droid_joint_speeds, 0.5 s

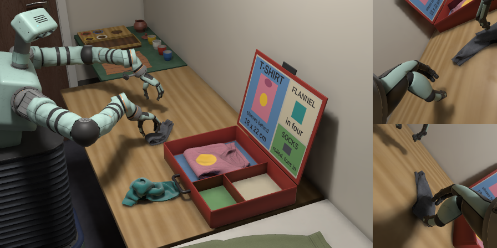R joints 66 89 -54 127 68 -67 83, 540 -270 829, 10 1 -99, 99 10 10, 39, tips 13 13 104, 18 65 105, 4 65 105. L joints 95 27 -57 80 81 -87 63, 627 -66 871, 0 0 -100, -85 53 0, 35, tips 13 -16 105, 18 -63 105, 4 -63 105. Torso joints 123. Base. Camera 43 -1921 1882, 32 80 -51, 92 -38 -2

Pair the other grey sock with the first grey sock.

[0.02, -0.02, 0.00, -0.04, 0.04, 0.00, -0.04, 0.14, 0.000, -0.030, 0.000, 0.000, 0.031, 0.000, 0.000, 0.030, 0.000, 0.00, 0.00, 0.00, 0.00, 0.00, 0.00, 0.00, 0.57, 0.000, 0.000, 0.000, 0.000, 0.000, 0.000, 0.000, 0.000, 0.000, 0.000, 0.000, 0.000, 0.000]
